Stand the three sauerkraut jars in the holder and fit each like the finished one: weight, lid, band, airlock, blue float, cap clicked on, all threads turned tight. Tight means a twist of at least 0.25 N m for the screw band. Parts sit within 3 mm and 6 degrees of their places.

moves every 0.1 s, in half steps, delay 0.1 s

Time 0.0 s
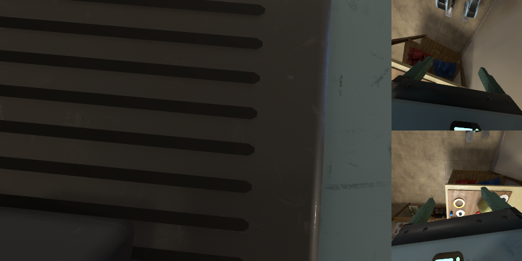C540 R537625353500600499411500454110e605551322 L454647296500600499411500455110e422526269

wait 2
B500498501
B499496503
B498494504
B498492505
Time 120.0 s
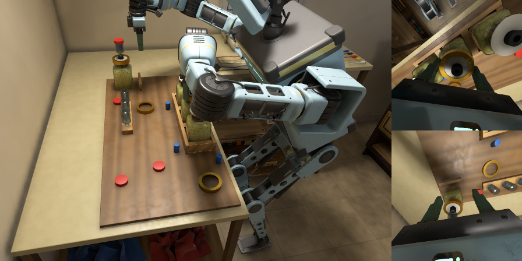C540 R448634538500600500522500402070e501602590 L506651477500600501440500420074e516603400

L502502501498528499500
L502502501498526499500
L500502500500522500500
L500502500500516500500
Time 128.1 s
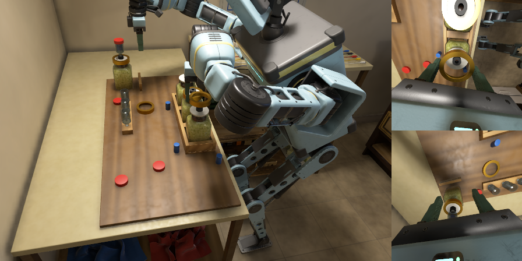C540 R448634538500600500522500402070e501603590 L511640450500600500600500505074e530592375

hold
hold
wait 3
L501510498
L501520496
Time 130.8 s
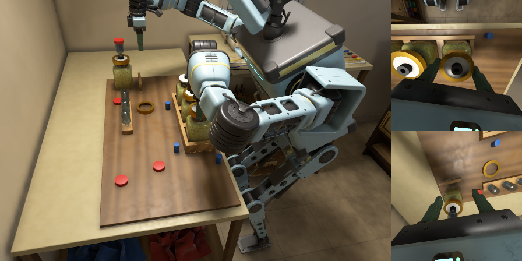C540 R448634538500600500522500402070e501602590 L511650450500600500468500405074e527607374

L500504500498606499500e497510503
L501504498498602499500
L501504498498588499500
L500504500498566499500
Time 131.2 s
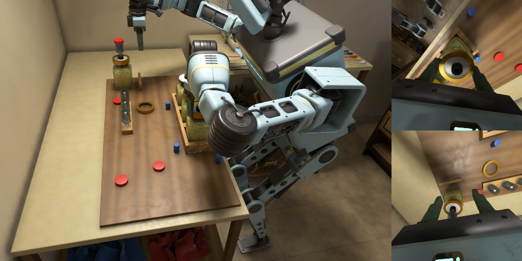C540 R448634538500600500522500402070e501602590 L512650450500600501413500451074e526610375

L500504500498538499500
hold
hold
L500500500500500500500
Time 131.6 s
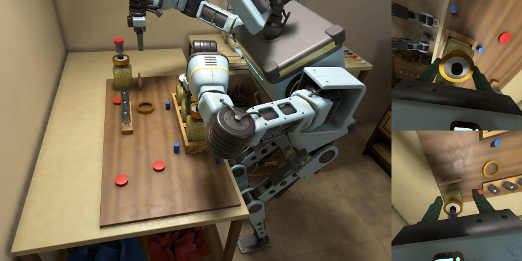C540 R448634538500600500522500402070e501602590 L512650450500600500406500467074e526610375

hold
hold
hold
L500500500500500500512
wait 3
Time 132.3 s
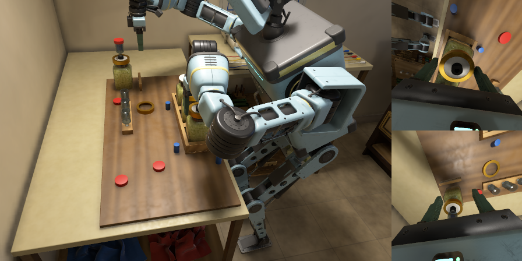C540 R448634538500600500522500402070e501602590 L512650450500600500406500467086e526611375

L500500500500498500500
L500502500500478500500
L500502500500452500500
L499502497500426500500
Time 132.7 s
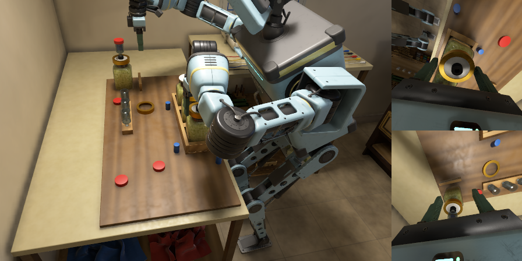C540 R448634538500600500522500402070e501602590 L512650450500600500413500450086e526610375

L499500497500406500500e503486499
L500500500500398500500
L502498501499396502500
L500498500499396502500e504478499
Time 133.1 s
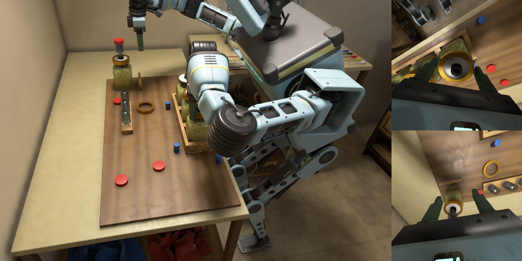C540 R448634538500600500522500402070e500603590 L512650449500600500481499402086e527607374

L500502500500396500500
L498502499502396501500
L500502500502396501500
L500498500499396502500e504480499
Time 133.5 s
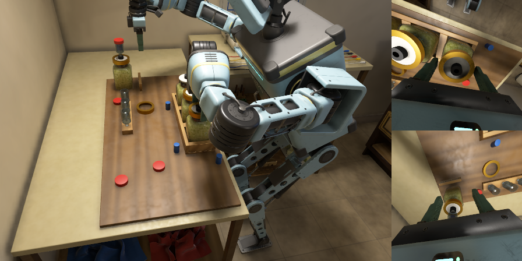C540 R448634538500600500522500402070e501602590 L511651449500600500548500412086e527604374

L500500500500396500500
L500498500502396501500
L500498500501396503500e507478498
L500500500500396500500
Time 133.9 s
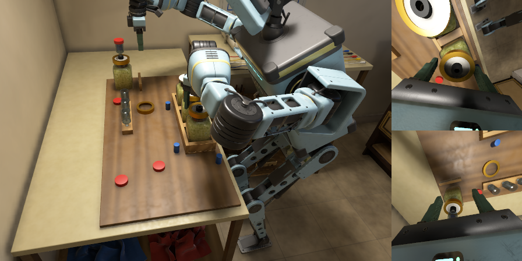C540 R448634538500600500522500402070e501603590 L511650449500600500599500483086e529600374

L500500500500396500500
L500500500500396500500
L500500500499396502500e506476500
L500500500499396502500
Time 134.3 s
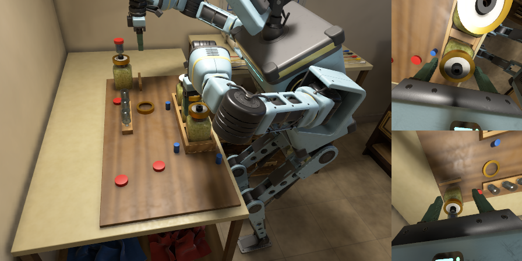C540 R448634538500600500522500402070e501602590 L511650449500600500581500559086e530596374

L502500501502396501500
L502500501502396501500
L500500500500396500500e508472502
L500500500500396500500
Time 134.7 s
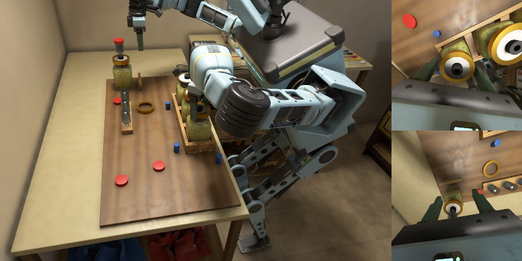C540 R448634538500600500522500402070e501602590 L512651449500600500524500597086e531591374

L500500500499396502500
L500500500500396500500
L500498500500396500500
L500500500500396500500e508474507
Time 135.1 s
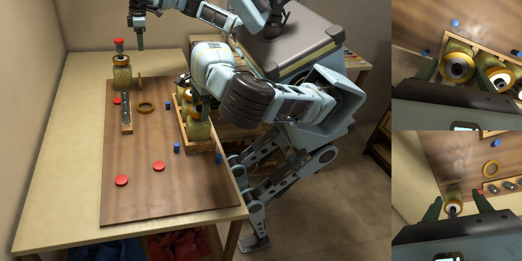C540 R448634538500600500522500402070e501602590 L512650449500600500447500585086e532587375

L500500500499398502500
L500500500499410502500
L499500502502428501500
L500500500500456500500
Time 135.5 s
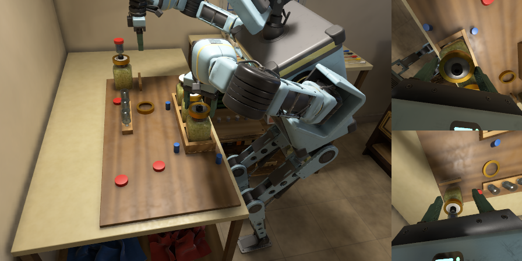C540 R448634538500600500522500402070e501602590 L512651450500600500405500530086e534582376

L500500500500484500500
L500500500
L500500500500502500475
hold
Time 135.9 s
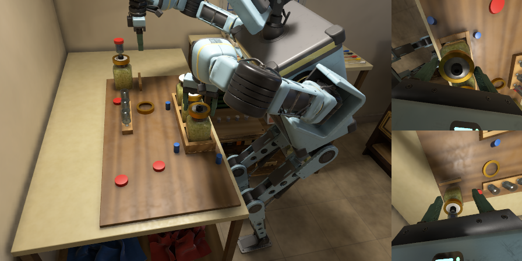C540 R448634538500600500522500402070e501602590 L512651449500600500404500527078e534582377

L500500500500500500500
hold
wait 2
L500500500500526500500
L500500500500554500500
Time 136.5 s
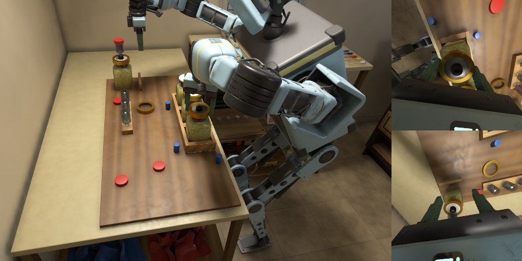C540 R448634538500600500522500402070e501602590 L512651449500600500406500534074e534582376

L500500500501578498500e495514496
L500500500501594498500
L500500500498600499500
L500500500498602499500
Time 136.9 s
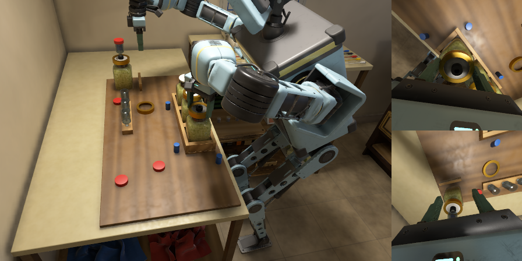C540 R448634538500600500522500402070e501602590 L512651450499600500448500585074e532587375

L500500500499600497500
L501500498499600497500e494518498
L501502498498600499500
L501500498498602499500
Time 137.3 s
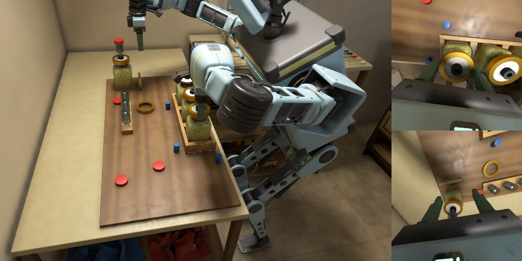C540 R448634538500600500522500402070e501602590 L511651450500600501512499599074e531592374

L501502498498602499500e493516502
L501502498498602499500
L501502498498602499500
L501502498497602501500
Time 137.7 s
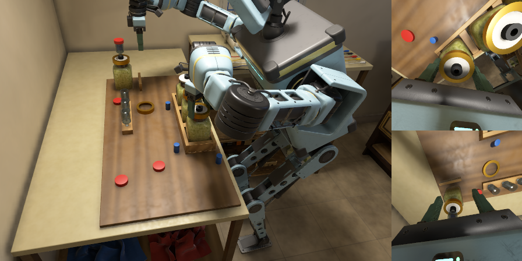C540 R448634538500600500522500402070e501602590 L512651450500600501584499554074e530596374

L501502498497602501500e495514503
L501502498497600501500
L501502498497602501500
L499502497497602501500e495514503
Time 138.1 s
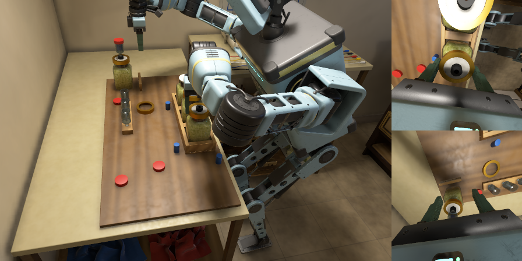C540 R448634538500600500522500402070e501602590 L512651450500600501599500489074e528601374

L499502497498602499500
L499502497500602500500
L499502497500600500500e497512501
L498502499498600499500
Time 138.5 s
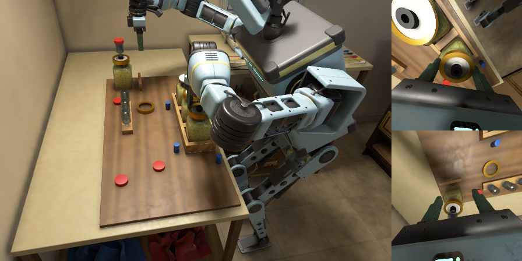C540 R448634538500600500522500402070e501602590 L512651449500600500556500417074e528604374

L500502500498602499500
L498502499500600500500
L500502500498584499500e497508503
L500502500498566499500
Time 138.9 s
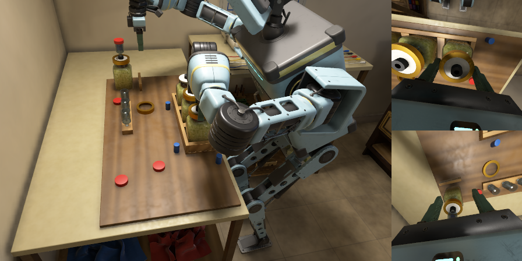C540 R448634538500600500522500402070e501602590 L512651449500600500487500401074e527607374

L500502500498556499500
L500502500498548499500
L500500500498538499500
L500500500498530499500
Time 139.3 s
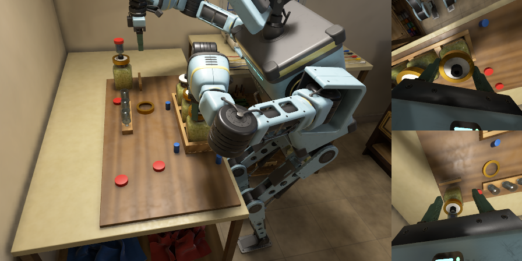C540 R448634538500600500522500402070e501602590 L512651449500600501452500412074e527609374

L500500500498528499500
L500500500498528499500
L500500500498526499500
L500502500498528499500e499494504
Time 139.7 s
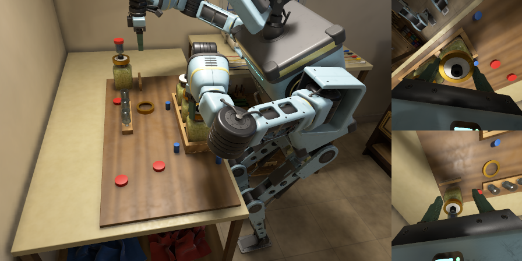C540 R448634538500600500522500402070e501602590 L512651449500600500437500422074e527610374

L499502502500528500500
L500502500500528500500
L500500500500522500500
L500500500500498500500
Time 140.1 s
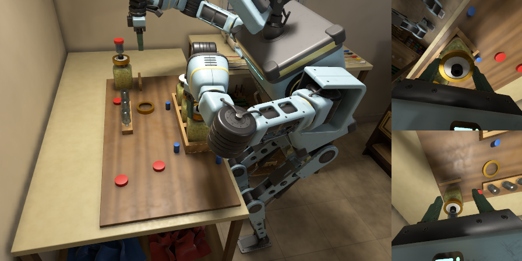C540 R448634538500600500522500402070e501602590 L512651450500600501424501435074e526610374

hold
hold
hold
hold
L500500500500498500513
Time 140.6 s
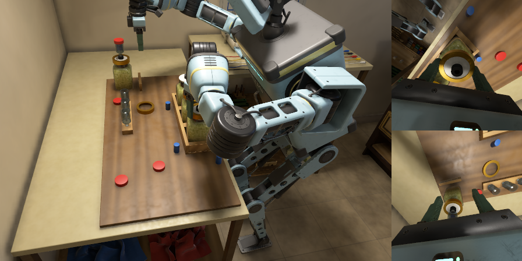C540 R448634538500600500522500402070e501602590 L512651450500600501425501434073e526610374

hold
hold
hold
hold
hold
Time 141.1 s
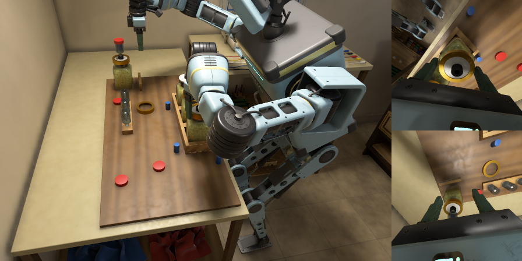C540 R448634538500600500522500402070e501602590 L512651450500600501425501433086e526610374

R502514486500494500500 L500476500
R505530470500486500505 L500454494500498500500
R508544456500478500500 L504456463500494500500
R511556447500474500505 L509468427500488500500
